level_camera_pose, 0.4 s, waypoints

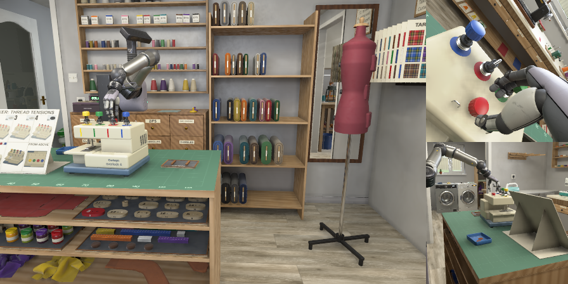R -454 144 1282, 0 100 0, -16 0 -99, 38, tips 12 14 105, 20 64 105, 5 64 105, -9 34 55. Base. Camera 388, 0 21 98, 100 0 0
R386536571500600500484500401038t500500500i500500500m500500500r500500500 B500500500

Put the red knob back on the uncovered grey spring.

R387542571500600500485500401038
